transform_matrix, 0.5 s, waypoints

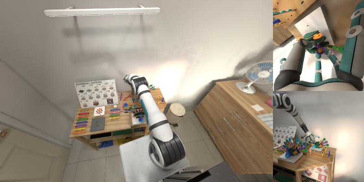R 737 -128 89, -6 -55 -83, 100 -2 -6, 22, tips 0 -19 147, 112 -36 130, 11 15 147, -12 15 147, -112 -36 130. Base. Camera 19 161 938, 63 -22 -74, -32 -95 0
matrix: -0.014 0.998 -0.065 0.737 0.836 -0.024 -0.548 -0.128 -0.548 -0.062 -0.834 0.089; gripper: 0.022; thumb: 0.000 -0.019 0.147; index: 0.112 -0.036 0.130; middle: 0.011 0.015 0.147; ring: -0.012 0.015 0.147; little: -0.112 -0.036 0.130
base: 0.000 0.000 0.000

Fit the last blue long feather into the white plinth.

matrix: -0.013 0.998 -0.065 0.737 0.836 -0.024 -0.548 -0.120 -0.548 -0.061 -0.834 0.100; index: 0.113 -0.036 0.129; middle: 0.012 0.015 0.147; ring: -0.012 0.016 0.147; little: -0.112 -0.037 0.130
